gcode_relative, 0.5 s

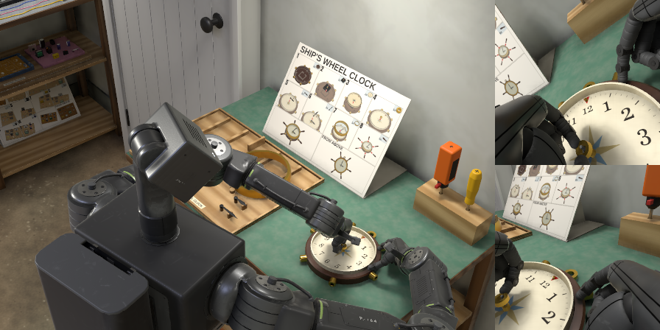R 571 -195 834, -13 66 -74, 98 20 1, 41, tips 15 3 104, 13 75 106, 5 37 63, -8 34 56, -18 33 50. L 549 -104 833, 0 0 -100, -99 -16 0, 3, tips 15 -28 90, 15 -49 92, 5 -37 57, -8 -35 50, -18 -34 45. Base. Camera -530 -652 2054, 61 48 -63, 61 -79 -1

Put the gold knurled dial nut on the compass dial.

T1 G91 G1 X0.0 Y0.0 Z0.0 A0.0 B0.0 C0.0 S38.3
T1 M100 (thumb) 0.9 0.5 -0.1
T1 M100 (middle) 0.0 0.0 -1.2
T1 M100 (ring) 0.0 -0.1 -1.4
T1 M100 (little) 0.9 0.0 -1.1
T2 G91 G1 X0.3 Y-0.2 Z-7.1 A0.0 B0.0 C0.0 S0.5
T2 M100 (thumb) 0.2 1.2 0.6
T2 M100 (ring) 0.1 1.1 0.5
T2 M100 (little) -0.1 0.2 1.2
